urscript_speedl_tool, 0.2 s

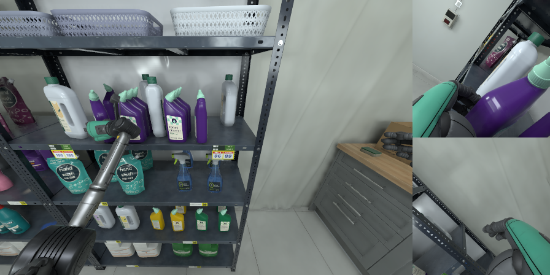R 397 149 237, -79 25 56, 58 0 81, 96, tips 16 -18 120, 21 110 122, 4 111 123, -12 112 119, -28 109 99. L -445 223 553, -43 27 86, 90 1 45, 48, tips 16 -14 125, 21 -77 126, 4 -76 126, -13 -74 122, -27 -73 109. Base. Camera 299, 0 46 89, 100 0 0

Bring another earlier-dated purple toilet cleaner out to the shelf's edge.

speedl(in_tool([0.000, 0.000, 0.000, 0.00, 0.00, 0.00]), a=5) # right
rq_move(0) # right
set_thumb([0.000, 0.000, 0.000]) # right
set_index([0.000, 0.000, 0.000]) # right
set_middle([0.000, 0.000, 0.000]) # right
set_ring([0.000, 0.000, 0.000]) # right
set_little([0.000, 0.000, 0.000]) # right
speedl(in_tool([0.002, 0.002, -0.015, 0.00, 0.00, 0.00]), a=5) # left
rq_move(120) # left
set_thumb([-0.003, 0.016, 0.001]) # left
set_index([0.000, -0.010, 0.000]) # left
set_middle([0.000, -0.010, 0.000]) # left
set_ring([0.000, -0.006, 0.001]) # left
set_little([0.000, -0.005, 0.000]) # left
set_base([0.000, 0.000, 0.00])
